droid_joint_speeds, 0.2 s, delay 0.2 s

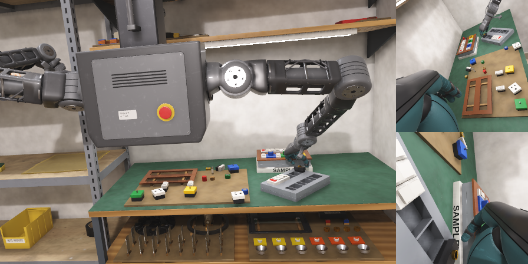R joints -12 90 -28 106 3 -10 30, 475 -500 72, 43 -41 -80, 69 72 0, 35, tips 15 12 124, 15 81 125, 7 43 74, -10 41 65. L joints 63 117 -46 127 136 -70 -46, 321 382 419, 1 1 -100, -51 86 0, 96, tips 15 12 123, 21 -106 124, 4 -106 125, -13 -107 122. Torso joints 468. Base. Camera -924 -256 538, 97 13 -21, 12 -99 -8

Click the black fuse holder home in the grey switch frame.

[0.18, -0.04, -0.07, -0.09, 1.92, -0.04, -1.79, 0.82, 0.000, 0.047, 0.000, 0.000, -0.048, 0.000, 0.000, 0.000, 0.000, 0.000, 0.000, 0.000, 0.00, 0.00, 0.00, 0.00, 0.00, 0.00, 0.00, 0.00, 0.000, 0.000, 0.000, 0.000, 0.000, 0.000, 0.000, 0.000, 0.000, 0.000, 0.000, 0.000, 0.000, 0.000, 0.000, 0.00]
